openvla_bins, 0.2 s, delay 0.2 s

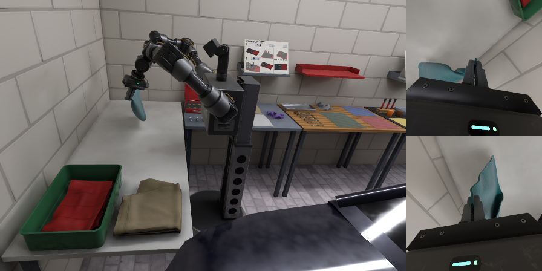R -474 -461 1775, -42 87 26, 89 34 30, 3. L -409 -206 1299, -48 76 43, -71 -5 -70, 4. Base. Camera 1626, 7 -88 -46

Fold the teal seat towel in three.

124 129 127 128 129 130 1 118 129 126 126 127 133 7 128 128 128
